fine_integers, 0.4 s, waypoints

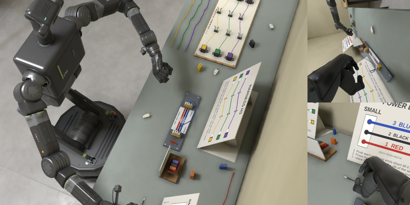R 603 -420 48, -2 44 -90, 100 5 0, 9, tips 17 30 106, 18 64 108, 6 44 74, -10 41 66, -21 39 60. L 502 204 148, 87 0 -49, 0 100 0, 9, tips 17 -30 107, 18 -64 108, 7 -44 74, -10 -40 66, -22 -39 60. Base. Camera 862 -722 1724, -21 43 -88, 92 39 -4
60319,-42048,4793,-19113,-20121,-4441,878,1747,3017,10611,1752,6418,10809,633,4372,7414,-988,4069,6639,-2138,3942,5961,50209,20361,14815,46,20872,-14,861,1737,-3022,10667,1754,-6398,10814,660,-4370,7384,-988,-4017,6608,-2157,-3931,5971,0,0,0

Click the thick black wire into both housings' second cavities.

60282,-41813,3392,-19190,-20051,-4467,890,1750,3009,10612,1714,6400,10779,629,4401,7424,-990,4070,6649,-2087,3957,5900,50033,20431,15032,60,20881,-16,916,1725,-2987,10703,1726,-6413,10817,578,-4327,7343,-992,-4011,6560,-2182,-3956,5914,0,-2,-1
